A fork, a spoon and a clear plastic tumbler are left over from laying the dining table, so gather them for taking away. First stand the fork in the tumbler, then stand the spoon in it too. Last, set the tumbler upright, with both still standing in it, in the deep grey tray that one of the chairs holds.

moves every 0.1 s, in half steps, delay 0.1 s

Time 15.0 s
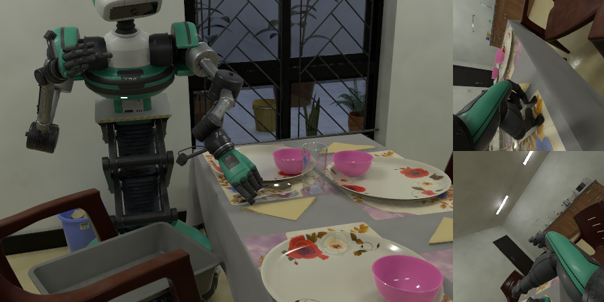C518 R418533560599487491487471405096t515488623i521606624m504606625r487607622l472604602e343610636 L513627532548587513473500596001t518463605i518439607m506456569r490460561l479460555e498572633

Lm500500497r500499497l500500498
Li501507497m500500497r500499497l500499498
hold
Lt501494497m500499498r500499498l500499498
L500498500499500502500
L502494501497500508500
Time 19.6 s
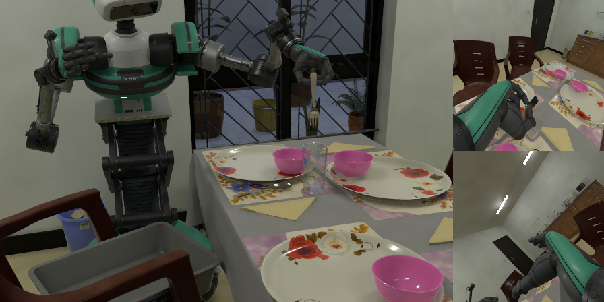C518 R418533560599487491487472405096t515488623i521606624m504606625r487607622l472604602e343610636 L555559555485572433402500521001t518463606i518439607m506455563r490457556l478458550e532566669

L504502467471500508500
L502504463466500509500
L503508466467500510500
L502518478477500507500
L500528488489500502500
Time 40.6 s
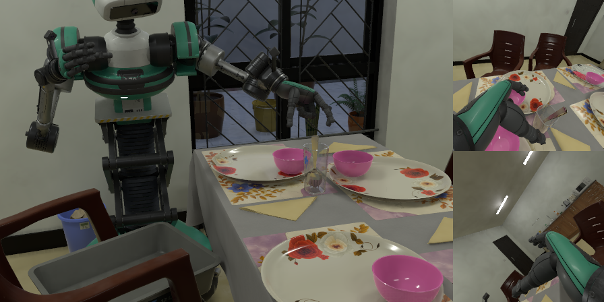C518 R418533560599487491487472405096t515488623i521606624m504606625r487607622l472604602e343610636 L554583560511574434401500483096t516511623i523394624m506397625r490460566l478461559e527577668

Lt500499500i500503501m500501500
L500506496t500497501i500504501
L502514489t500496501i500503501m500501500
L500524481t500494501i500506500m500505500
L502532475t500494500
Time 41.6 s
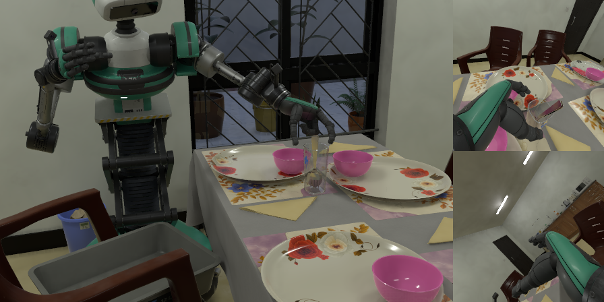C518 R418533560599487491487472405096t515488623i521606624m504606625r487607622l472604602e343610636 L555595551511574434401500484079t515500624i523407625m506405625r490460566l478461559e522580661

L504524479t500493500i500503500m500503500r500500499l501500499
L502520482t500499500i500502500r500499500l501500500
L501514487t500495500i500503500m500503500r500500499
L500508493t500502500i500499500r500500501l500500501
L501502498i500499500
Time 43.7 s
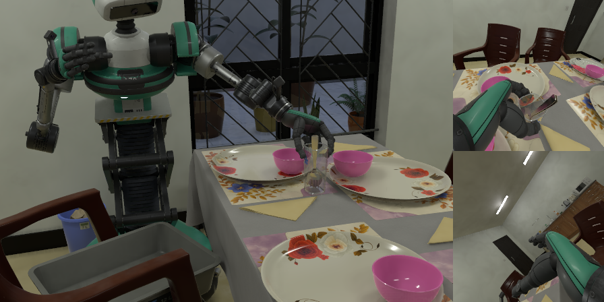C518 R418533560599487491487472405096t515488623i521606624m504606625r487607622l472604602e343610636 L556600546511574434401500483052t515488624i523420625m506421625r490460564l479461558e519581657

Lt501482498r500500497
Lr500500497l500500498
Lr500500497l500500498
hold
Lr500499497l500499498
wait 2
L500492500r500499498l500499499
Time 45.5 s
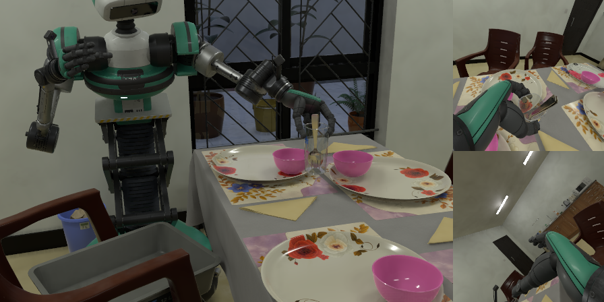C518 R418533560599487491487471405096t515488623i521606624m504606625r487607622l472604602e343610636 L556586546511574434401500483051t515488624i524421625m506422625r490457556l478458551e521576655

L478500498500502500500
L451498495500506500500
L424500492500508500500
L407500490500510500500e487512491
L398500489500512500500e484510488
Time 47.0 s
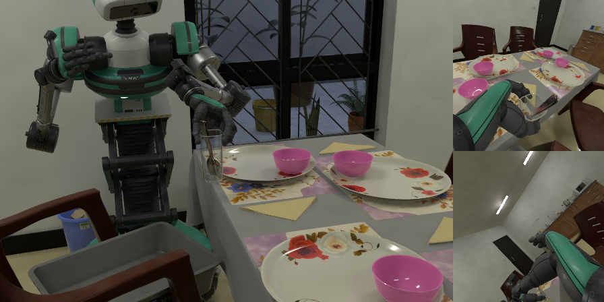C518 R418533560599487491487472405096t515488623i521606624m504606625r487607622l472604602e343610636 L483587538492575434401501512051t516488625i524421625m506422625r490457556l478458551e501584641

L401524496499514502500e459512483
L403534500499514502500e461516490
L407544505500514500500e463520495
L414554509500514500500e467524500
L420562513500514500500e470526507
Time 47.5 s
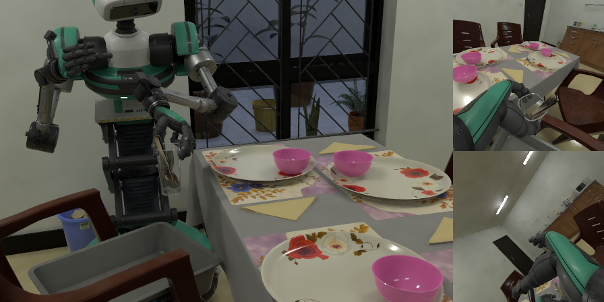C518 R418533560599487491487472405096t515488623i521606624m504606625r487607622l472604602e343610636 L457598538484574435403500524051t516488625i524421625m506422625r490457556l478458551e491588639

L427572515500514500500e474528512
L433576519499512502500e477528514
L439580521500512500500e479530518
L444582521500512500500e481528519
L444584521500512500500t501481497e479526518
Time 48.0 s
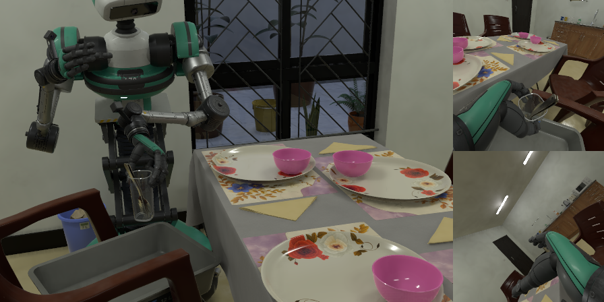C518 R418533560599487491487472405096t515488623i521606624m504606625r487607622l472604602e343610636 L439619543477575437406501535051t516488625i524421625m506422625r490457556l478458551e485596643

L443584523500512500500e478526517
L446586522502512501500e475524517
L449584520501512503500e475520517
L461582516499510502500e475516513
L474582512500506500500e475514510
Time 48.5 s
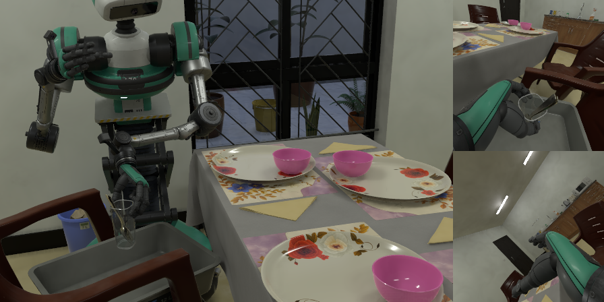C518 R418533560599487491487471405096t515488623i521606624m504606625r487607622l472604602e343610636 L425643548470574440411500545051t515488624i524421625m506422625r490457556l478458551e478602647

L487578506e476512508
L493576503e474510507
L499574502e473508504
L499570502e472506503
L502558501e476504501
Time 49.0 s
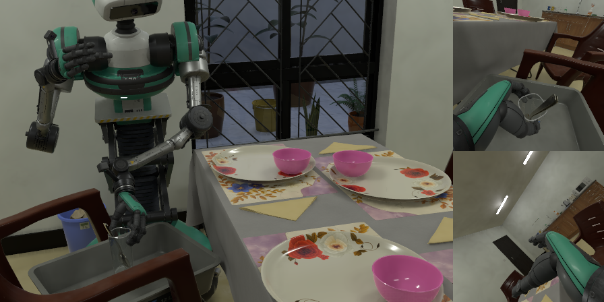C518 R418533560599487491487472405096t515488623i521606624m504606625r487607622l472604602e343610636 L422664549469575441411500546051t515488624i524421625m506422625r490457556l478458551e470605649

L502540501e479500499
L500520500
hold
hold
hold
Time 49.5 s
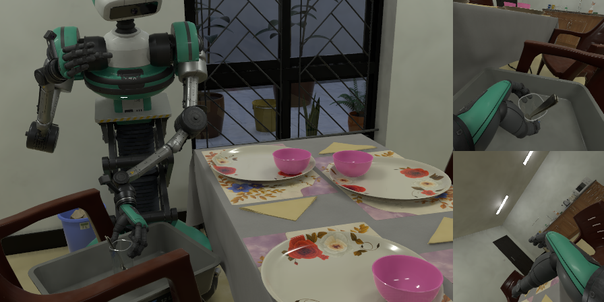C518 R418533560599487491487472405096t515488623i521606624m504606625r487607622l472604602e343610636 L422670549469575441411500546051t515488624i524421625m506422625r490457556l478458551e467605649

hold
L502502501
L500508500
L499510502
L499510502e497496493
L500510500e499494490
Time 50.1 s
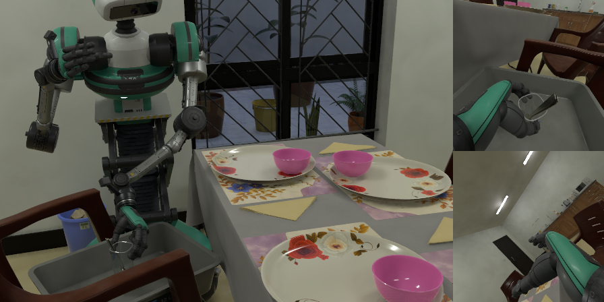C518 R418533560599487491487472405096t515488623i521606624m504606625r487607622l472604602e343610636 L423672550469575441411500546051t515488624i524421625m506422625r490457556l478458551e466604648

L500510500e496494491
L499510502e495494492
L500508500e495494492
L500510500e494494494
L502512501e494496494
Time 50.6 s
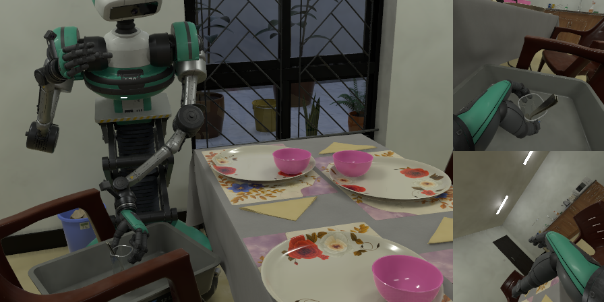C518 R418533560599487491487472405096t515488623i521606624m504606625r487607622l472604602e343610636 L423676549469575441411500546051t515488624i524421625m506422625r490457556l478458551e465603646

L500508500
L500508500
L499510502
L502512501
L502496501
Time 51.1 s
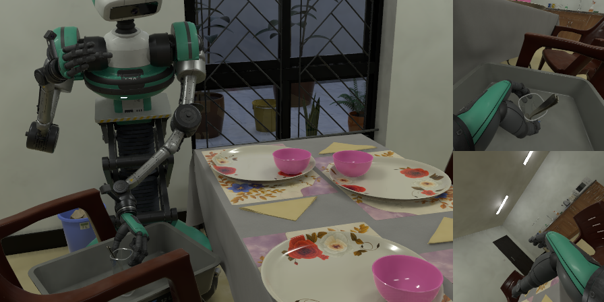C518 R418533561599487491487471405096t515488623i521606624m504606625r487607622l472604602e343610636 L422677549469574440411500546051t516488624i525421625m506422625r490457556l478458551e462602646

L502496501
hold
hold
hold
hold
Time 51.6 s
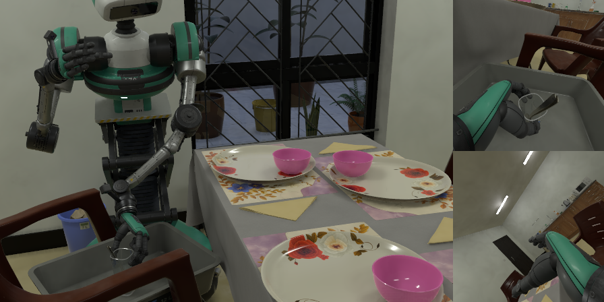C518 R418533560599487491487472405096t515488623i521606624m504606625r487607622l472604602e343610636 L423677549469575441411500546051t515488624i524421625m506422625r490457556l478458551e463602646

Lt500491499i499505499m500504499
Lt499500500i500501500m500501500
Lt500501500i500499500m500499500
Lt500501500i500498500m500498500
Lt501501500i500497500m500497500
Lt501502500i500497500m500497500
Lt500507500i500492500m500491500r500502504l501502502
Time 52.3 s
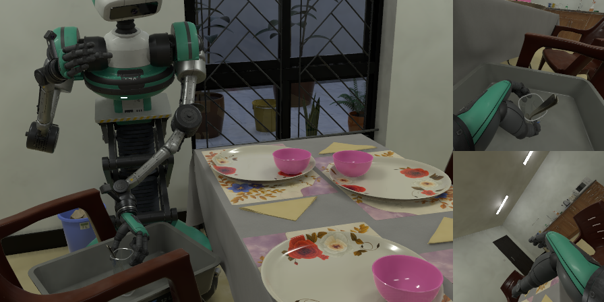C518 R418533560599487491487472405096t515488623i521606624m504606625r487607622l472604602e343610636 L423677549469575441411500546058t515491624i524417625m506419625r490457556l478458551e463602646

Lt500506500l500501502
Lt500503500r500502507l500501504
Lr500500504l500501503
L502494504t500503500i500496500m500495500r500500504l501502504
L505486510t500507500i500493500m500492500l501501503
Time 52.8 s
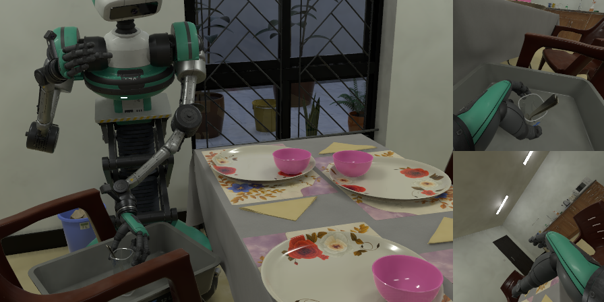C518 R418533560599487491487472405096t515488623i521606624m504606625r487607622l472604602e343610636 L423677550469575441411500546071t515497624i524410625m506410625r490459563l478460556e464602646

L509478520t500504500i499496500m500496500r500500502l501501504
L513468527t500504500i499496500m500496500r500500502l500500502
L515460529t500503500i500497500m500497500l500500502
L515458529r500501501
L513450527t500502500i500498500m500497500e551496509
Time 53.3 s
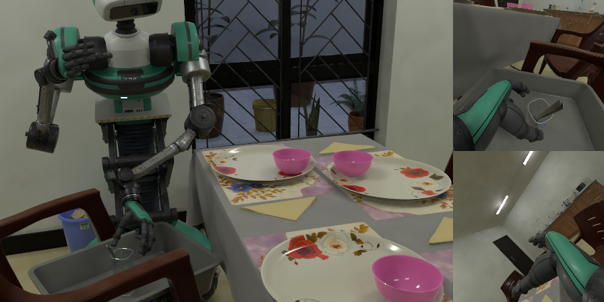C518 R418533560599487491487471405096t515488623i521606624m504606625r487607622l472604602e343610636 L426668556469575441411500546086t515504624i524402625m506403625r490459566l478461560e478605650

L512438526e551492506
L510426521t500502500i500498500m500498500e546490506
L508414517i500499500e539486501
L506406513t500502500i500499500m500499500e535482496
L505404510m500499500e529482492
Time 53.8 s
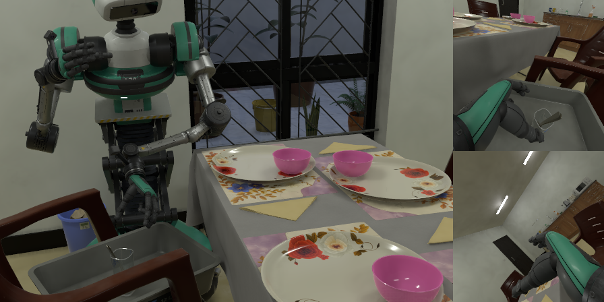C518 R418533560599487491487471405096t515488623i521606624m504606625r487607622l472604602e343610636 L429647562469575441411500546091t515507624i524400625m506400625r490460566l478461560e490601651

L504414509i500499500m500499500e521484492
L503434507m500499500e514486492
L501458503
L500482500
L500496500
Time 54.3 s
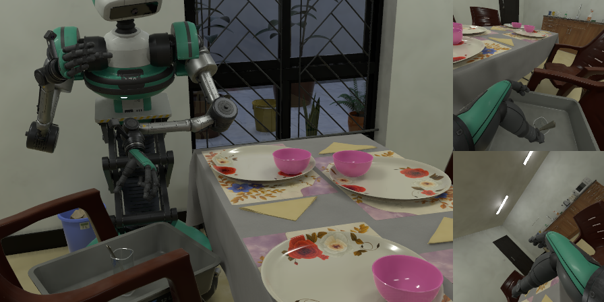C518 R418533560599487491487472405096t515488623i521606624m504606625r487607622l472604602e343610636 L430632563469575441411500546093t515507624i524399625m506399625r490460566l478461560e493598649

hold
hold
hold
hold
hold
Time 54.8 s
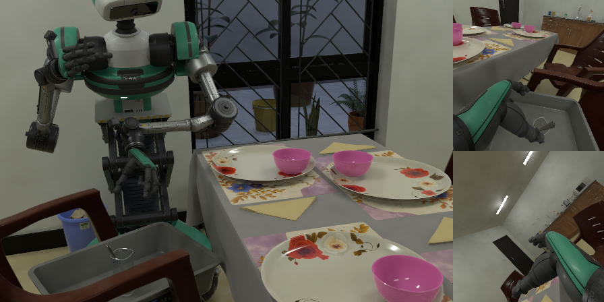C518 R418533560599487491487472405096t515488623i521606624m504606625r487607622l472604602e343610636 L430632563469575441411500546093t515507624i524399625m506399625r490460566l478461560e493598650

hold
hold
hold
hold
hold
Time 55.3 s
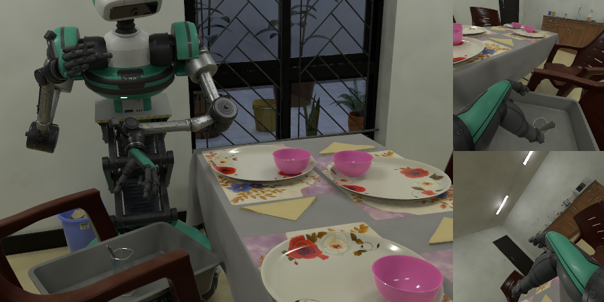C518 R418533560599487491487472405096t515488623i521606624m504606625r487607622l472604602e343610636 L430632563469575441411500546093t515507624i524399625m506399625r490460566l478461560e493598650

done
